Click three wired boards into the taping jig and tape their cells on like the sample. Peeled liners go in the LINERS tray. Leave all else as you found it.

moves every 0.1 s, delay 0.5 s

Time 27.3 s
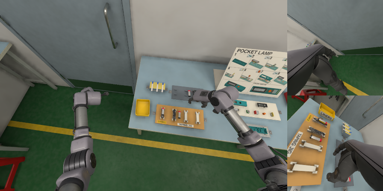C565 R579694326519598497417517553039t515510624i524584626m505543574r489540566l473537559e612636239 L405706339480598497561510422096t515512623i526395624m505394625r484394622l460398603e437638241

R506501512504518493500
R503501512504518493500
R502501511505517493500
R499500512505517492500
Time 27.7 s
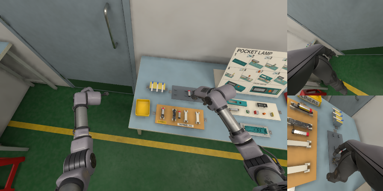C565 R584694332528596494435523572039t515509624i524583626m505543574r489540566l473537559e605641240 L405706339480598497561510422096t515512623i526395624m505394625r484394622l460398603e437638241

R497500511506517492500
R494500512507517493500
R491500512508516493500
R488501512509515493500
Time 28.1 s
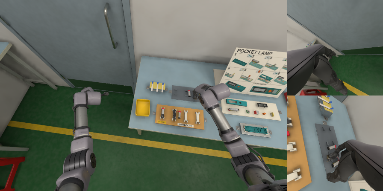C565 R587694337534593491458524587039t515509624i524583626m505543575r489540566l473537559e596646242 L405706339480598497561510422096t515512623i526395624m505394625r484394622l460398603e437638241

R485501512510515492500
R481503512511514492500
R479504513511512493500
R480506512510510494500
